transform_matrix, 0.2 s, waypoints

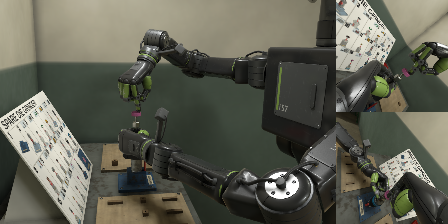R 432 -264 235, 1 1 -100, 82 57 2, 0, tips 21 44 80, 18 43 123, 6 44 74, -10 41 66, -23 38 60. L 434 -258 167, -40 -91 -3, -92 40 0, 0, tips 16 -40 122, 16 -63 125, 7 -45 63, -10 -43 56, -22 -42 50. Base. Camera 651 617 415, -33 -92 -20, -94 33 2
right matrix: -0.569 0.822 0.012 0.432 0.822 0.569 0.012 -0.264 0.004 0.017 -1.000 0.235; gripper: 0.000; thumb: 0.021 0.044 0.080; index: 0.018 0.043 0.123; middle: 0.006 0.044 0.074; ring: -0.010 0.041 0.066; little: -0.023 0.038 0.060
left matrix: -0.015 -0.915 -0.403 0.434 -0.024 0.403 -0.915 -0.258 1.000 -0.004 -0.028 0.167; gripper: 0.000; thumb: 0.016 -0.040 0.122; index: 0.016 -0.063 0.125; middle: 0.007 -0.045 0.063; ring: -0.010 -0.043 0.056; little: -0.022 -0.042 0.050
base: 0.000 0.000 0.000

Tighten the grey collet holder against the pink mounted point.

right matrix: -0.569 0.822 -0.014 0.431 0.822 0.569 -0.003 -0.267 0.005 -0.014 -1.000 0.213; thumb: 0.022 0.044 0.081; index: 0.014 0.070 0.128; middle: 0.006 0.044 0.075
left matrix: -0.018 -0.872 -0.489 0.435 -0.023 0.489 -0.872 -0.256 1.000 -0.004 -0.029 0.162; thumb: 0.022 -0.077 0.099; index: 0.027 -0.012 0.089; ring: -0.010 -0.044 0.055
